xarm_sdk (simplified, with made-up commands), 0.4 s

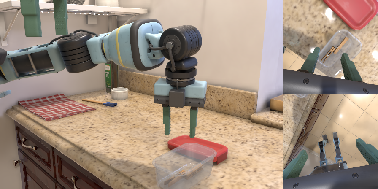R 425 -106 349, 0 0 -100, 0 -100 0, 110. L 658 60 112, 3 10 -99, 96 -29 0, 49. Camera 591 -547 347, -4 97 -23, 100 4 0
right.set_servo_cartesian([424.8, -106.2, 348.8, -180.0, 0.0, 0.0])
right.set_gripper_position(850)
left.set_servo_cartesian([657.8, 60.4, 112.1, 180.0, -6.2, 73.4])
left.set_gripper_position(375)

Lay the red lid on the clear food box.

right.set_servo_cartesian([424.4, -106.1, 349.1, -180.0, 0.0, 0.0])
left.set_servo_cartesian([684.3, 113.6, 113.8, 180.7, 9.0, 101.8])
left.set_gripper_position(685)
